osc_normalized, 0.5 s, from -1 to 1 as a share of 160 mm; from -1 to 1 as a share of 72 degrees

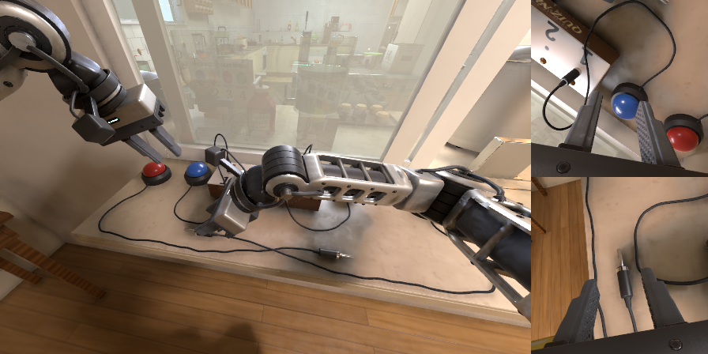R 358 104 65, 15 70 -70, 98 -22 0, 43. L 444 183 175, 30 -25 -92, -9 95 -29, 34. Base. Head -3 40. Camera 125 -5 371, 76 -4 -64, -5 -100 0

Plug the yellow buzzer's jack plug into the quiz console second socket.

[0.006, 0.030, -0.063, 0.000, 0.001, -0.007, 0.50, 0.000, 0.000, 0.000, 0.000, 0.000, 0.000, 0.37, 0.000, 0.000, 0.000, 0.000, 0.000]
